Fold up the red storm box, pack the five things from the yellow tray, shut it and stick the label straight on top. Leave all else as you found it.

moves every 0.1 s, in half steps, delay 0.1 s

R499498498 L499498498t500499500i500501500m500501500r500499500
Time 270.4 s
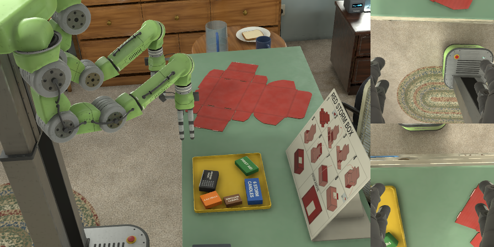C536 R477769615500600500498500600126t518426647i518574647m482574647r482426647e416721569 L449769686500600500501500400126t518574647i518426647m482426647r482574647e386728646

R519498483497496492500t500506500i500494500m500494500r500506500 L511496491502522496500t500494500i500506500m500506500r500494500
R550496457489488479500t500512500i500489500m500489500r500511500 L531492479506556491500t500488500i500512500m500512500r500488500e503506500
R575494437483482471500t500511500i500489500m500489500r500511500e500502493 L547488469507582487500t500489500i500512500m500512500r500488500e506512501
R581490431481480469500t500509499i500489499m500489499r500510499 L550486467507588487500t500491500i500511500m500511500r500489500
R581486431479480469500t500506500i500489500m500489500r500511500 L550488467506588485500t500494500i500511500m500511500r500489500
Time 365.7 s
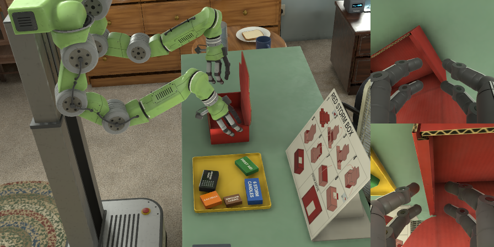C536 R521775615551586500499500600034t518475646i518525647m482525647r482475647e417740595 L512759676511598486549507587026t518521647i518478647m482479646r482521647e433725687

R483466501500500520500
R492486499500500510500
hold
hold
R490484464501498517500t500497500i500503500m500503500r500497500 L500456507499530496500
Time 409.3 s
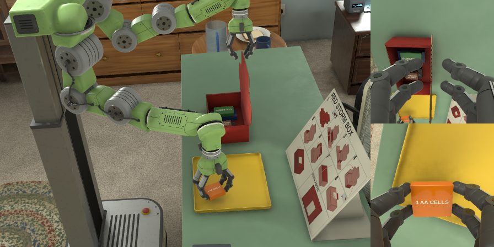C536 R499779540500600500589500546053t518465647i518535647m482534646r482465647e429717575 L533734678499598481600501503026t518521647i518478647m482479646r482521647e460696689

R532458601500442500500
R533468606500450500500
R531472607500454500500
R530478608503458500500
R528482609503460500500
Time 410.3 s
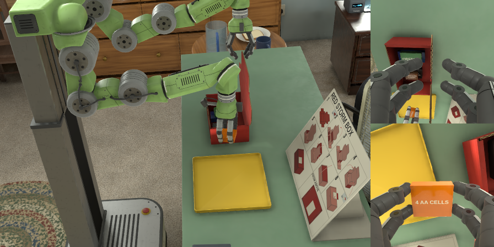C536 R514765594500600499521501598053t518465647i518535647m482534646r482465647e437711591 L533734679499598481600501503026t518521647i518478647m482479646r482521647e460696689

R502494612503464500500
R495498612503478500500
R492500612
R491502613
R491502613
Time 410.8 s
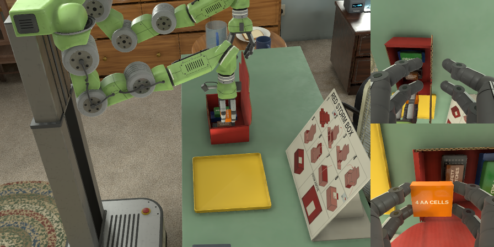C536 R515765623500600500497500600053t518465647i518535647m482534646r482465647e441709602 L533734679499598481600501503026t518521647i518478647m482479646r482521647e460696689

R489506611
R490512606
R494534588
R496558564
R496564531
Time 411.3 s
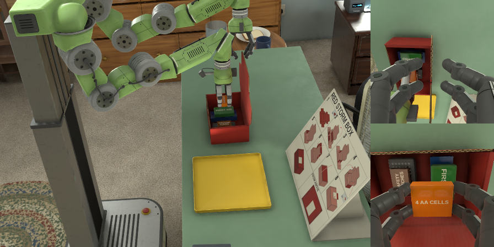C536 R513768650500600500497500600053t518465647i518535647m482534646r482465647e445708614 L533734679499598481600501503026t518521647i518478647m482479646r482521647e460696689

R498554507t500507498i500490498m500490498r500510498
R496532495t500502500i500497500m500497500r500504500
R498512494t500499500i500501500m500501500r500499500
Rt500499500i500501500m500501500r500499500
Rt500498500i500502500m500502500r500498500
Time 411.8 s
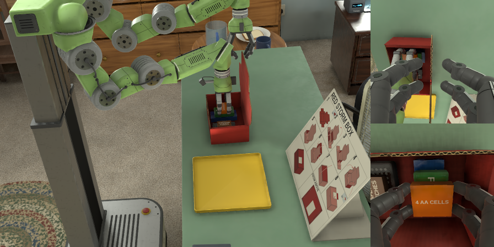C536 R513780655500600500497500600055t518464647i518536647m482535647r482464647e446712616 L533734679499598481600501503026t518521647i518478647m482479646r482521647e460696689

Rt500498500i500502500m500502500r500498500
Rt500495500i500505500m500505500r500495500
Rt500495500i500505500m500506500r500495500
Rt500496500
hold
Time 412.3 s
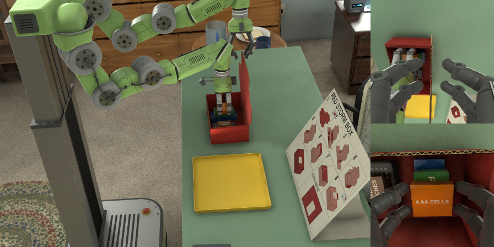C536 R513780655500600500497500600066t518459647i518541647m482541647r482459647e446712616 L533734679499598481600501503026t518521647i518478647m482479646r482521647e460696689

Rm500501500
Ri500501500
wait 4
R498498497
hold
hold
hold
R496474498e503500500 L494498499
R496448495t500503500i500497500m500497500r500503500 L493498500
R495422486t500508500i500492500m500492500r500508500e499484496
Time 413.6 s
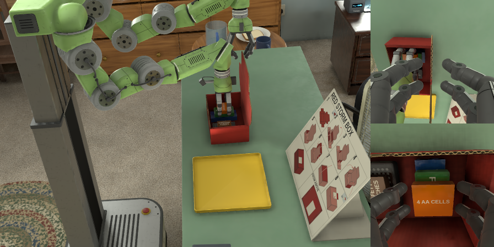C536 R513778654500600500497500600069t518458647i518542647m482542647r482458647e445713616 L533734679499598481600501503026t518521647i518478647m482479646r482521647e459696689

R492412473500494500500t500512500i500488500m500488500r500512500e496476488
R494414452502472496500t500512500i500488500m500488500r500512500
R499422433505448494500t500512500i500488500m500488500r500512500
R501438416507436492500t500505500i500495500m500495500r500504500
R504444409508436491500t500505499i500493499m500493499r500507499
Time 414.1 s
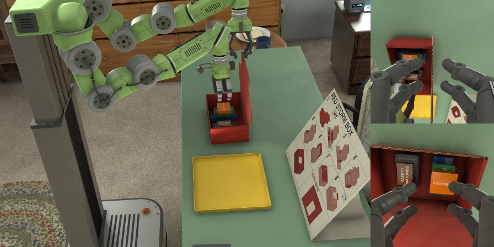C536 R513758646503600503479498598041t518472647i518529647m482529647r482471647e442709611 L533734679499598481600501503026t518521647i518478647m482479646r482521647e459696690

R504454404507440492500t500502500i500498500m500498500r500502500
R506456402507442492500t500501500 L497498500
R509460403507442492500t500504499i500494499m500494499r500506499
R511460403507438492500t500502500i500498500m500498500r500502500
R515462411507430490500t500502499i500497499m500497499r500503499
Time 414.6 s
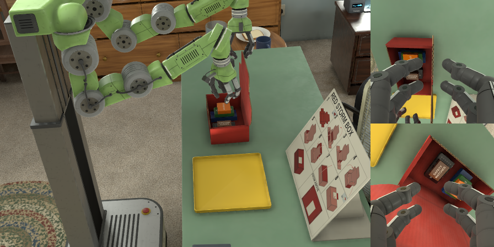C536 R515745622507599513431495572031t518477646i518524647m482524647r482477646e439709598 L533734679499598481600501503026t518521647i518478647m482479646r482521647e459696690

R521462419507424490500t500505499i500493498m500493498r500507498e535490463
R538464448505424494500t500501500i500498500m500498500r500502500e559476475
R560468479502430496500t500503500i500494499m500495499r500505499
R581476504498444497500t500497501i500503501m500503501r500496501
R587486514494458499500t500498501i500503501m500503501r500497501
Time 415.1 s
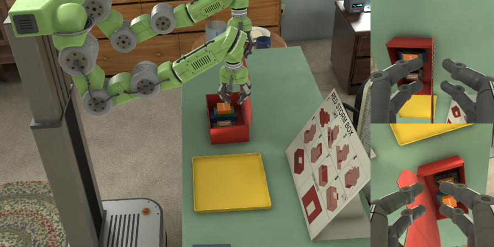C536 R523736606502598522401498516021t518481646i518518646m482518645r482482645e450703591 L533734679500598481600501503026t518521647i518478647m482479646r482521647e459696690

R558490513494476499500
Re522470506
R495498504
hold
hold
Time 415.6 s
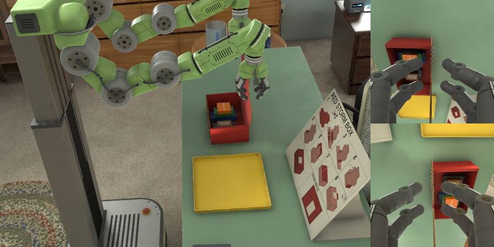C536 R536734608497598519400498496025t518479647i518520646m482521646r482480646e463697593 L533735679499598481600501503026t518521647i518478647m482479646r482521647e459696690

hold
R501502502
L502500499
hold
R496498501
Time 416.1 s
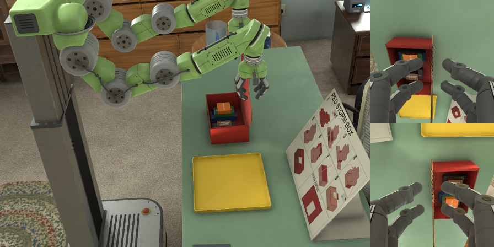C536 R536735608498598519400498496025t518479647i518520646m482521646r482480646e463697593 L533735679499598481600501503026t518521647i518478647m482479646r482521647e459696690

hold
hold
R496526498500502500500e496512498 L497528500e506498501
R495554496500506500500 L497556500
R495562496 L494564499
